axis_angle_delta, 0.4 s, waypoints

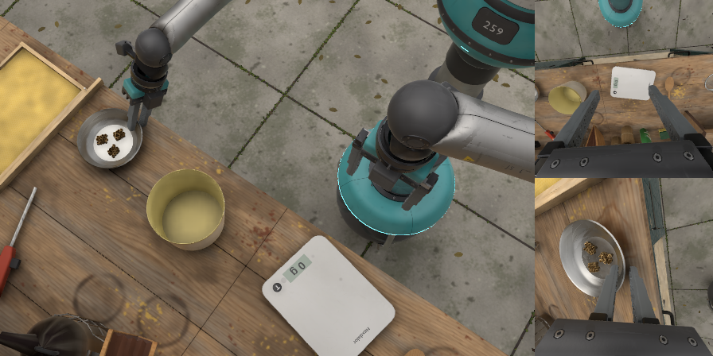R 447 -518 31, 38 -13 -91, -86 31 -41, 18. L 401 -9 374, 0 0 -100, 0 100 0, 80. Camera 688 6 1115, -26 -19 -95, -58 82 -1

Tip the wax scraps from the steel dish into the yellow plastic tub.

right position: 0.2 0.0 -0.3; rotation: -0.68 -0.70 -0.22 0.3; gripper: 0.0
left position: 0.0 0.0 0.0
